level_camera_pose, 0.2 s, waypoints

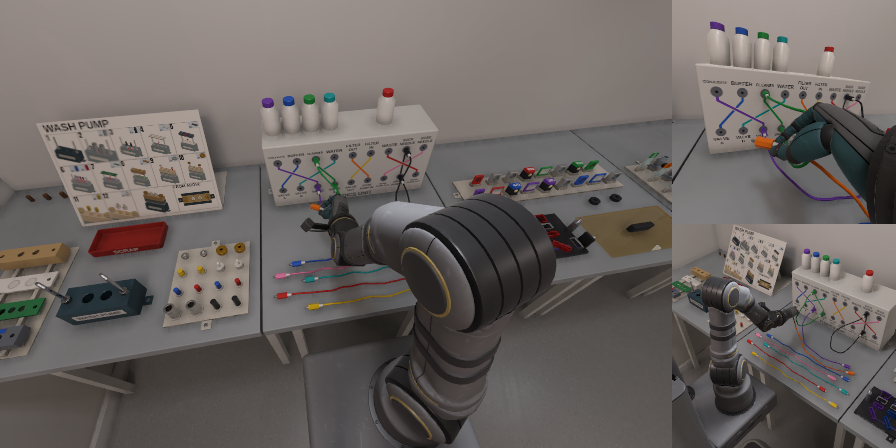R -33 528 477, -52 70 49, 44 -27 86, 0, tips 13 32 105, 13 49 105, 5 37 57. Base. Head -10 51. Camera 675, 0 78 63, 100 0 0
R492632369448570549544473586000t500500500i500500500m500500500 B500500500 E500500

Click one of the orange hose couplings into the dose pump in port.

R500624375456569558561476576001t500505499i500496499m500500499
